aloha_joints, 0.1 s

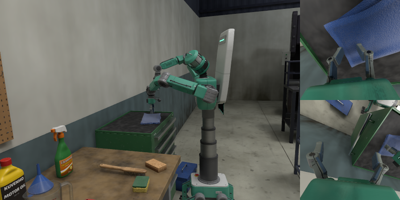R joints 158 39 20 102 -45 -73 24, 467 -401 272, 0 0 -100, 0 100 0, 116. L joints 111 -17 57 62 -51 -68 56, 504 -128 96, 0 0 -100, 16 99 0, 36. Torso joints 361. Base. Camera 213 2010 594, 14 -97 -17, -99 -13 -5
[1.945, -0.300, 0.989, 1.081, -0.882, -1.191, 0.975, 0.31, 2.765, 0.682, 0.344, 1.781, -0.786, -1.268, 0.423, 1.00, 0.361, 0.000, 0.000, 0.000]

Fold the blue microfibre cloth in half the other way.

[1.918, -0.306, 0.964, 1.085, -0.887, -1.158, 0.982, 0.31, 2.766, 0.682, 0.344, 1.782, -0.787, -1.268, 0.423, 1.00, 0.361, 0.000, 0.000, 0.000]
